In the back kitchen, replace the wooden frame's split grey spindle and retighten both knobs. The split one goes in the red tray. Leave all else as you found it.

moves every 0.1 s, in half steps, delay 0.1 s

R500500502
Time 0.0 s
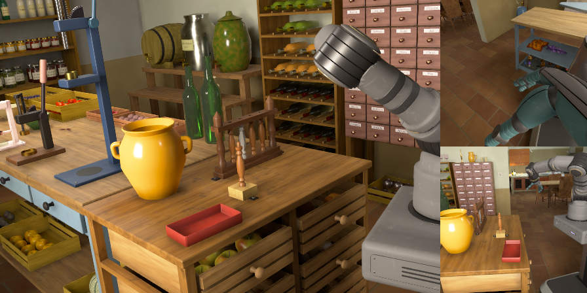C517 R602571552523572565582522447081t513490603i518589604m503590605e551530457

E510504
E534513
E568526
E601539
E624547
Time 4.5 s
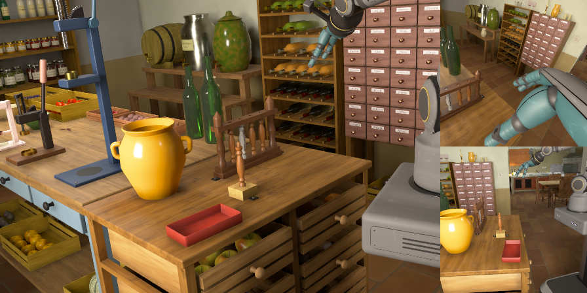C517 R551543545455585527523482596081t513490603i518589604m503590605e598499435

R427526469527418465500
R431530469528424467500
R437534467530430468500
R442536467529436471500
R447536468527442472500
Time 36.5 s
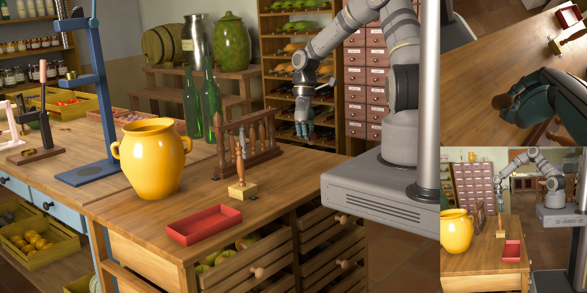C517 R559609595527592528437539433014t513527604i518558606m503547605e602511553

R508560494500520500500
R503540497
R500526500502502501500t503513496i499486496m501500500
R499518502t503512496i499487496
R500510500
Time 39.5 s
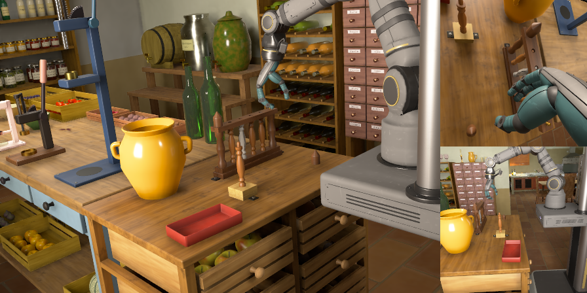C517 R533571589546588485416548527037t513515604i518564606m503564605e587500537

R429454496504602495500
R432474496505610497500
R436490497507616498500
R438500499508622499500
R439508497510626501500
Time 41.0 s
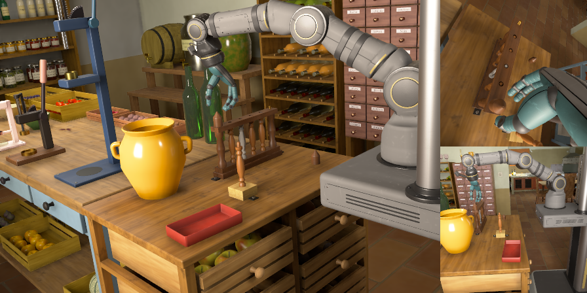C517 R493575585462592495591539512037t513515604i518564606m503564605e552524538

R500542497500582500500
R503536497500570500500
R501526498500552500500
R501516498500534500500
hold
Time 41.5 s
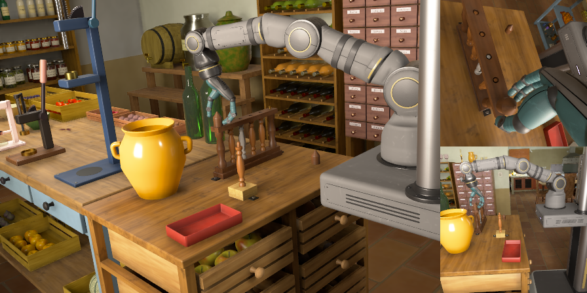C517 R493582585464592515586539466037t513515604i518564606m503564605e550529540

R502502501
hold
hold
R501500498502498501500t500502500i500498500m501499500
R501502498t500505500i500494500m501496500
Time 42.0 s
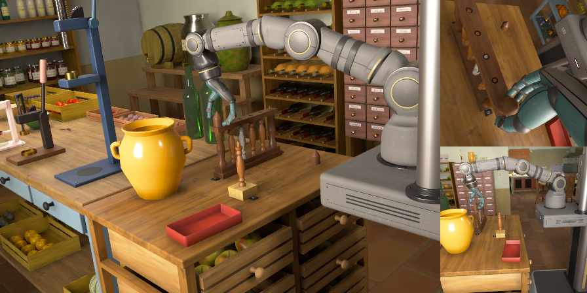C517 R493583585464592515585539465036t513515604i518563606m503564605e550529540

R501500498500498503500
R503500500499498502500t500504500i500494500m500496500
R502500501t500504500i500494499m500496500
R502500501500496500500i500499499m500496500
Rt500499500m500496500
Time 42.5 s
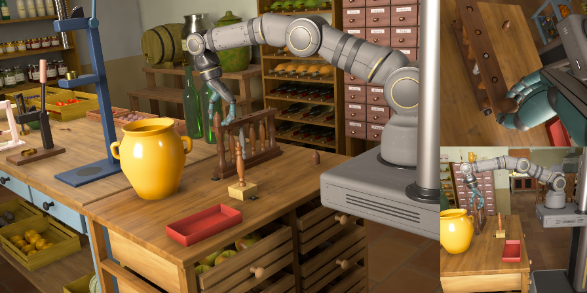C517 R493583585463592514586540467025t513520605i518557605m504558605e551528540

R502498501500494500500m500496500
R502498501500482500500t500508498i500495499m500499499
R500498503500466500500t502522494i499486497m500495498
R502500504500444500500t502524493i499485496m500494497
R500498506500428500500t502523492i499485495m500492497
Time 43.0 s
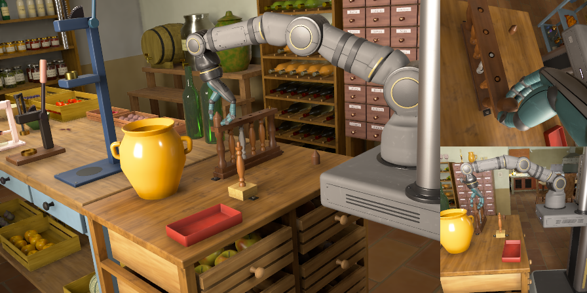C517 R493583585461592507590539483022t514522604i518556605m503557605e551526539

R500498506500418500500t501524491i499484494
R500498506500416500500
R500498506500422500500e520474499
R502498504500432500500t501525490i500483494m501491497
R502498504500444500500t501529488i500481493m501490497
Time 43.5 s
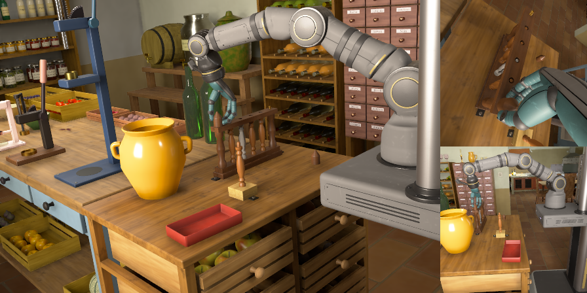C517 R493583585465592483583539541021t514522604i518555605m503556605e554521538

R502498504500454500500t502532485i500479491m501489495
R503498503500472503500t502534484i499478491
Ri498479491
Ri496481492
hold
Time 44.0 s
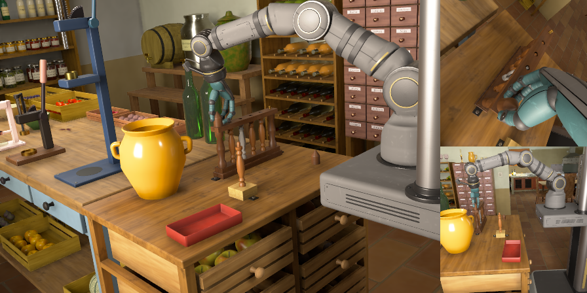C517 R492583585468592478574539555020t513522604i519553604m503556604e556519538

hold
R503498503500474500500t503532485i498481492m501489496
R502498504498444499500t502528488i499484494m501491497
R500498503497404500500t501525490i500485494m501492497
R499498504497380500500t500523491i500486495m501493498
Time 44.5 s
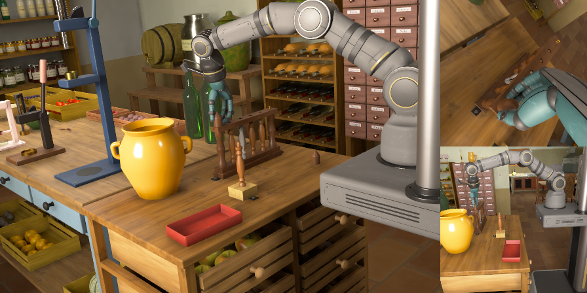C517 R492583585480592467549539578020t514522604i518554605m504556604e557518538

R497498503499364502500t499522492i499487496
R496498502500360500500t499521493i499488496m500494498
R496498502499358502500t499520493i499489496
R497498500499358502500
R497498500499358502500i499489496e530510542
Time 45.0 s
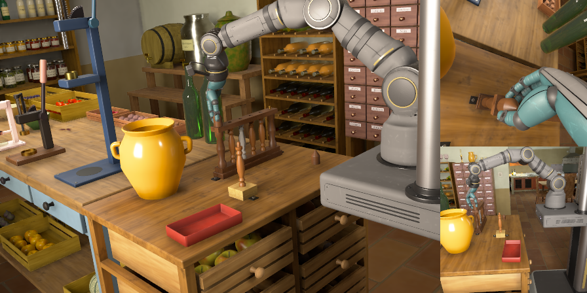C517 R492583585519592466455539580021t514522604i517555605m503556604e563515542

R498498499500358500500t498519494
R498498499500358500500
R501498498500358500500m500495499
R501498498497358500500
R501498498497358500500
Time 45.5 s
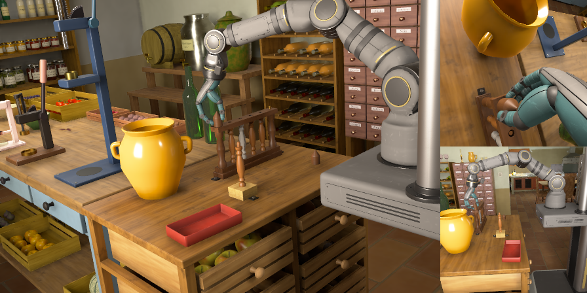C517 R492583584539592498408539508021t514522604i518554605m503556605e567520550

R504498498498358499500
R504498498500358500500
R506498500500356500500
R506498500498356499500
R506498502498358499500
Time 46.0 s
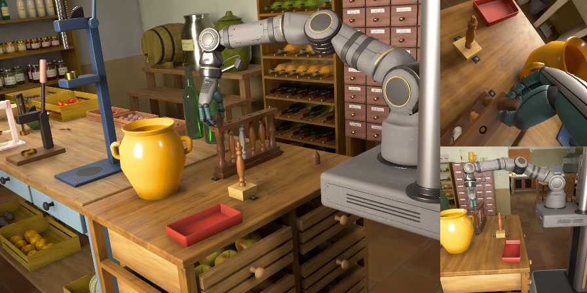C517 R493583584520592534451539422021t514522604i518555605m503556605e562530553

R506500502501358498500t497517494m501494498
R506500502500358500500
R507500504501358498500
R506500505501358498500
R506500505501364498500e495500496
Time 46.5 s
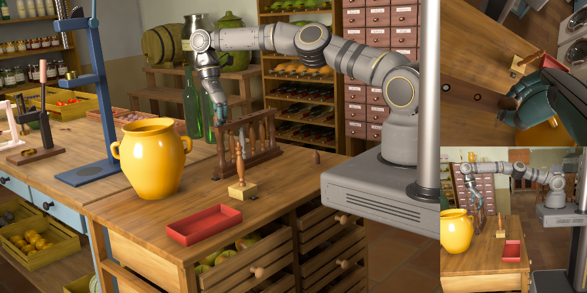C517 R493583585480592534546540420021t514523604i518556605m503557605e556535550

R503498503501404498500
R502498501
hold
hold
R498498499500500500500
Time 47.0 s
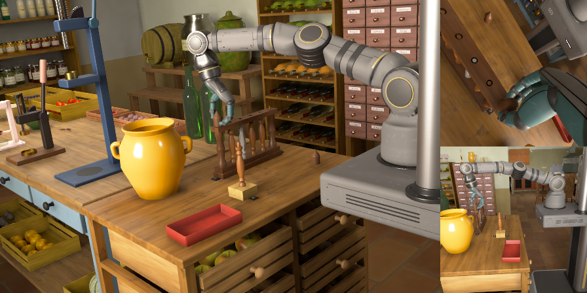C517 R493583585468592523575539446021t513522604i518555605m504557605e556535550

hold
hold
hold
Rt498513496i499491497m500495498
R498498499502502501500t499504499i500497499m500498499
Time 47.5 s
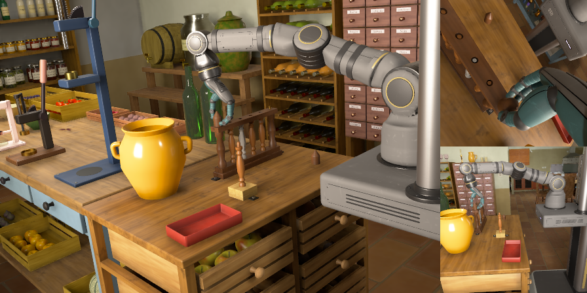C517 R493583585468592523575539447021t513522604i518555605m503557605e555535550

R498498499502504501500t500499500i500501500m500501500
R500498497500508500500t500499500i500501500m500501500
R500498497500522500500t500498500i500502500m500502500
R498498496500540500500t500498500i500502500m500503500
R497498497499574502500t500497500i500503500m500504500
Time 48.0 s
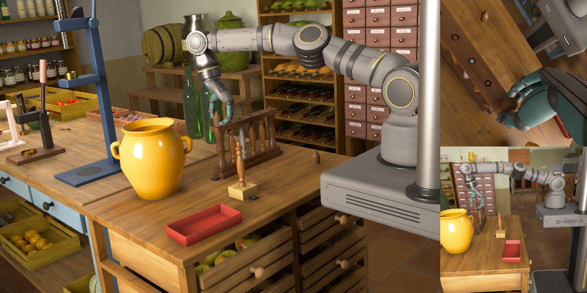C517 R493582585471592527569539439027t513520604i518558605m503559605e555535550

R495498496499606502500t500497500m500502500
R494498498499628502500t500498500
R493498499500636500500t500498500
R494498500500638500500
R493500502500638500500i499501500
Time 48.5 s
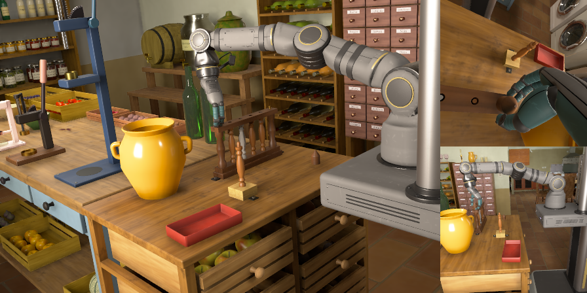C517 R492582585502592540493540408032t513517604i518561605m503561605e557534551

R495500503499638502500
R495500506499638502500e539464513
R496498507499638502500m500501500
R496498507499636502500
R499498507499636502500
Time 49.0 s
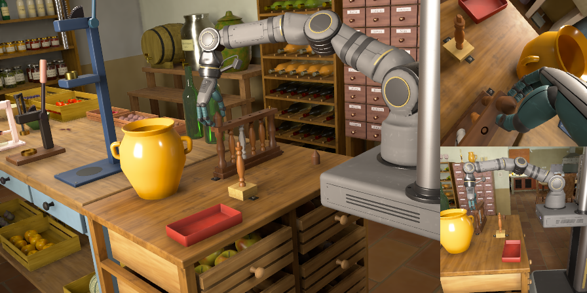C517 R492582585535592517417539460033t513516604i517561605m503562605e565526553

R501498508499638502500
R502498510499638502500
R503498508500638500500
R505498510500638500500
R505498507502638501500
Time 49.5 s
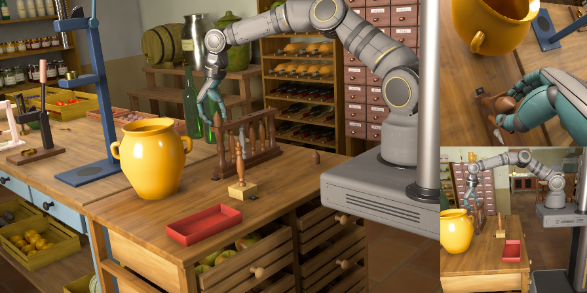C517 R492582585533592478424539552033t513516604i517561605m503562605e566517546

R506498505502638501500e485482468
R507498504502638501500
R510500504500638500500
R509500502500638500500
R508498499500636500500
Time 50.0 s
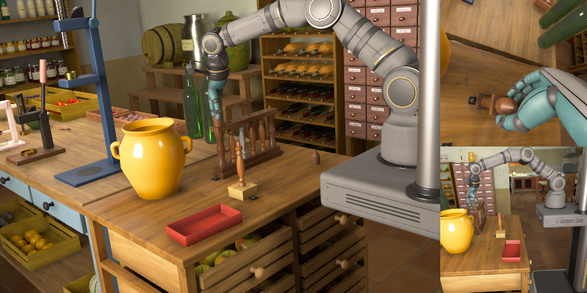C517 R493582586497592461507539592033t513516604i517561605m503562605e561515540

R508498497500636500500
R508500497500638500500
R507500495500638500500
R505500494500638500500
R504500493500636500500
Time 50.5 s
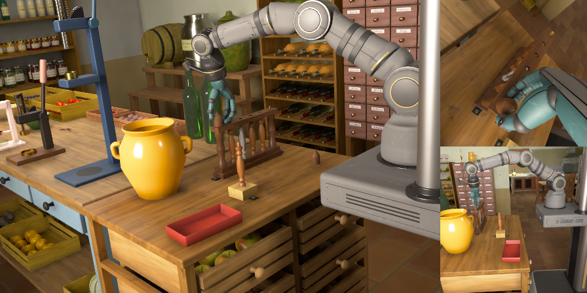C517 R493582585464592483583540539033t513516604i517561605m503562605e554520538

R502500491500636500500
R501502493500630500500
R501500496500590500500
R501500498500546500500
hold
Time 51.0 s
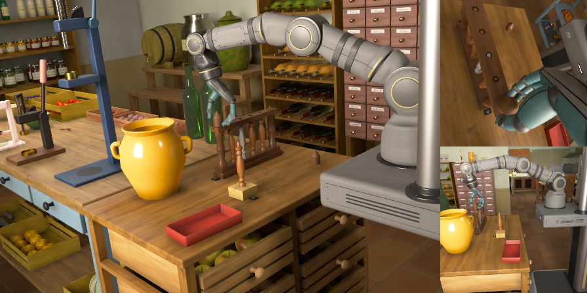C517 R493582585463592515585540466033t513516604i517561605m503562605e551527539

hold
hold
Rt500502500i500499500m500498500
Rt500505500i500496500m500496500
R502500501500498500500
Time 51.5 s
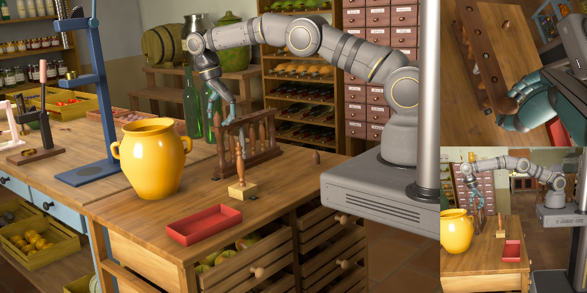C517 R493583585463592515585540466030t513518604i517560605m503561605e551527539

Ri500496500m500496500
R502500501500496500500t500501500i500496500m500496500
R502498501500494500500t500498500i500501500m500496500
R502498501500482500500m500496500
R502498504500462500500t500504500i500498500m501500500
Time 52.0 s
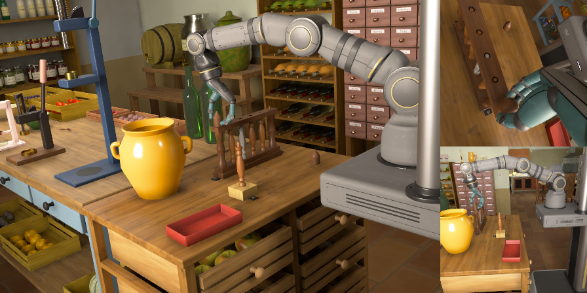C517 R493583585463592513587540470026t513519604i517558605m503556605e551527539

R502498507500426500500t501512498i500492499m500498499
R501498508500394500500e518470497
R501500508500372500500t500509498m500496499
R499498510500364500500t500511497i500493498m500496498
R498498509500362500500t501513496i500492497m500495498
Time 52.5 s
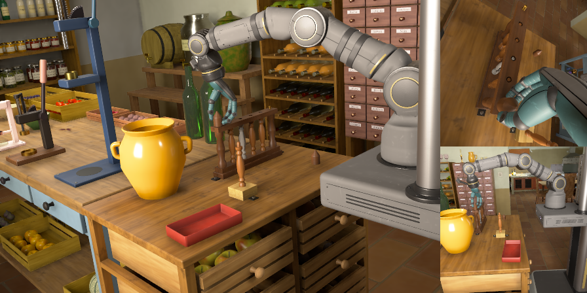C517 R493583585464592484583540539023t513521604i518556605m503556605e555521538

R496498507501364498500
R496498507500364500500t501515496i500492498
R495498506500364500500t501517495i499491497
R495498503500362500500t501519494i499489497m501495498
R495498503500362500500
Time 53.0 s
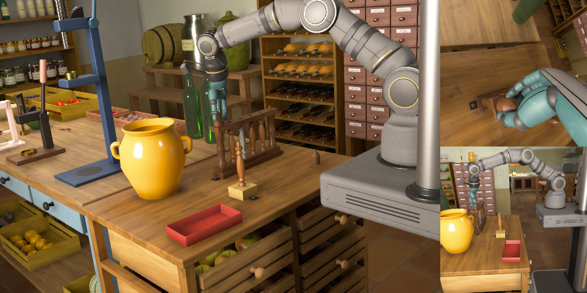C517 R492583585497592461509539592021t514521604i518555605m503555604e561515539

R494498500500362500500
R494498500499364502500e528508538
R496498499499364502500
R497498497499364502500
R497498497500362500500
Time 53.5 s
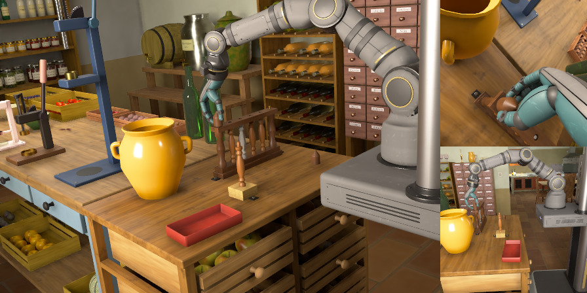C517 R492583585532592478425539553021t514522604i518556605m503555604e566516546

R498498496498362499500
R500498494498362499500
R501498496497364500500
R504498495497364500500t499519494
R504498495498362499500
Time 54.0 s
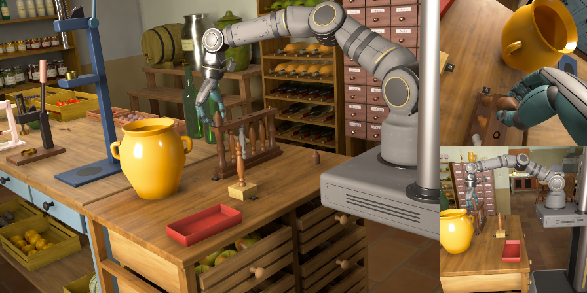C517 R492582585533592521421539453021t515522604i518556605m504555604e565525552

R505498497498362499500
R507498498500362497500
R508498499500364497500t498518494
R508498499500362497500
R510500501498362499500
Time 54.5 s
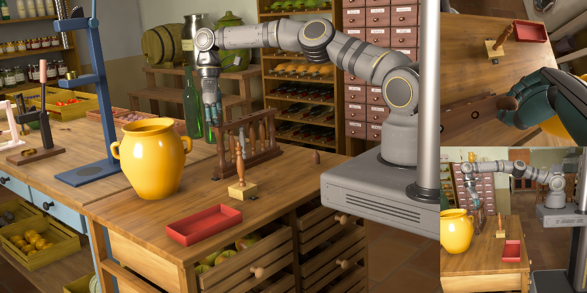C517 R492582585503592539492540409022t515523604i518557605m503556605e557534551

R509500502501362498500
R510500504501364498500
R509498505501370498500
R506500505500410497500t498517495i499487496e504500501
R503498503501454498500e503500503
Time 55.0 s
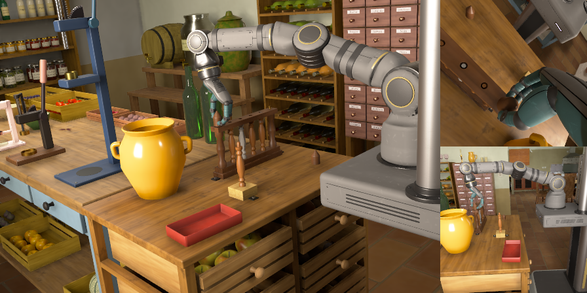C517 R493582585469592525571539442022t513522604i518556605m503556604e555534550

hold
hold
hold
Rt500514496i500491497m501496499
Rt500505499i500497499m500498500
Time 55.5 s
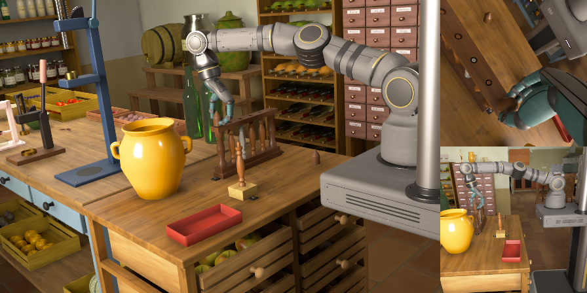C517 R493582585468592523575539446022t512522604i517556605m503556604e555535550

R500498500500502500500t500499500i500501500m500501500
R500498500500508500500t500499500
R500500500500520500500t500498500i500502500m500502500
R500500497500538500500t500498500i500502500m500503500
R497500497499572502500t500496500i499503500m500504500
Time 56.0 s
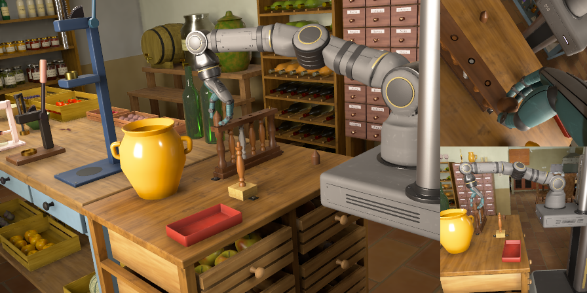C517 R493582585472592528566539435027t512519604i518559605m503559605e555536550

R495498496500606503500t500497500m500502500
R494498498500628500500i500502500m500501500
R494498498500636500500
R494498500500636500500
R495498503499638502500t501500500m500501500
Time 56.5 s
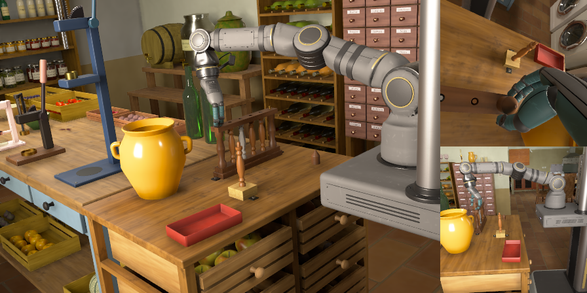C517 R492582585503592540494540409032t512517604i518561605m503561605e557534551

R495498503499638502500m500501501
R495500506499638502500e539464513
R495498506499636502500
R496498507499636502500
R498498509499638502500
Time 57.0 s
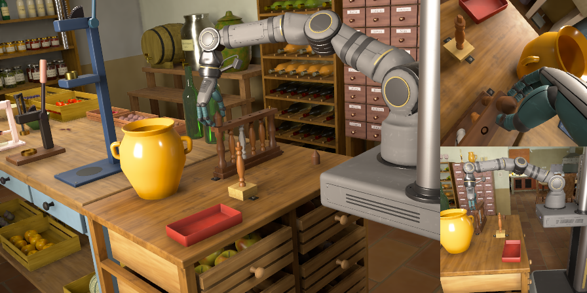C517 R492582585535592517417539460032t513517604i518561605m503562605e565526553

R501500508499638502500
R502500510500638500500
R503498508500636500500
R505498507502638501500
R505498507502638501500
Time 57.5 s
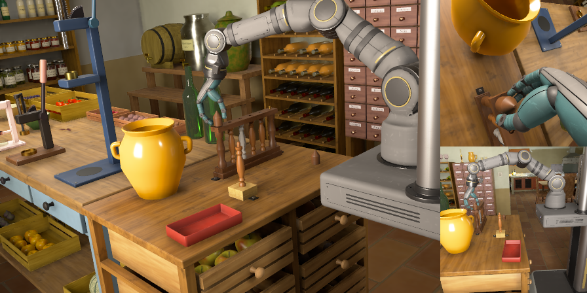C517 R492582585533592478424539552032t513517604i518561605m503562605e566517546

R506498505502638501500
R507498504500636500500e481492473
R509498502500638500500
R509498502500638500500
R510500501502638501500
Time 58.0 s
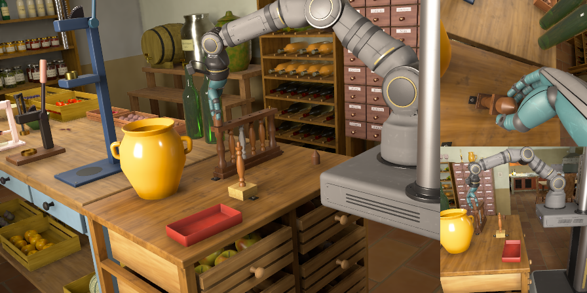C517 R493582585497592461507539592032t513517604i518561605m503562605e561515540

R508500497502636501500
R508500497500636500500
R507498495500638500500
R505500494500638500500
R504500493500638500500
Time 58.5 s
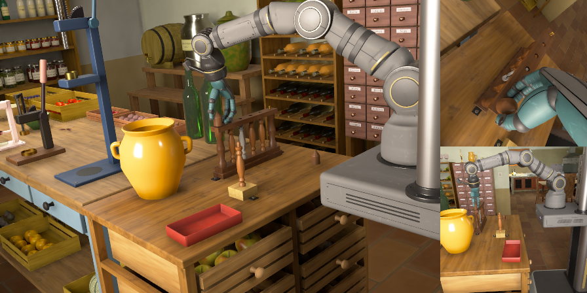C517 R493582585464592483583539540032t513517604i518561605m503562605e555520538

R502500491500636500500
R501498493500630500500
R501498496500590500500
R501500498500546500500
hold
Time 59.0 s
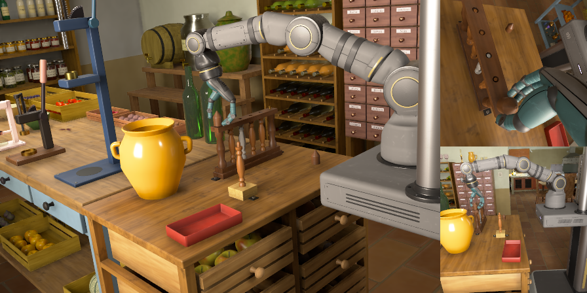C517 R493582585463592514586539467032t513517604i518561605m503562605e551527539

hold
hold
Rt500503500i500498500m500497500
R502498501500498500500t500505500i500496500m500494500
Ri500496500
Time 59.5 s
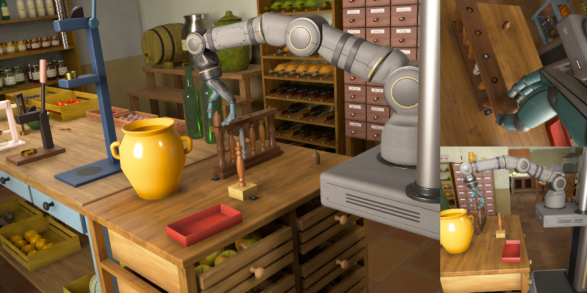C517 R493582585463592515586539467027t513520604i518559605m503558606e551527539

R502498501500498500500t500504500i500496500m500494500
R502498501500496500500t500499500i500496500m500499500
R502500501500494500500t500504499i500498500m500498499
R500500503500482500500t501512497i500494498m501496498
R500500503500462500500t502520494i500490497m501493497
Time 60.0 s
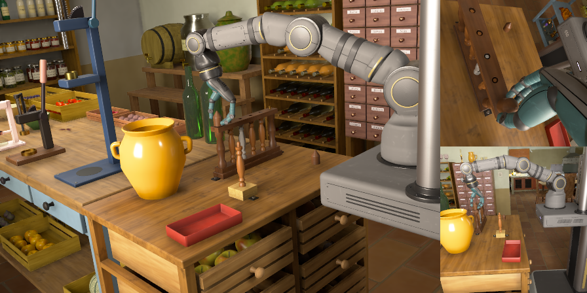C517 R493582585463592513587539471024t513521604i518557605m503557605e551527539

R500498506500426500500t501518495
R501498508500390500500t500514496i499493498m500494498e521466494
R502498510500368500500t500513497
R499498510500358500500
R498498509500358500500
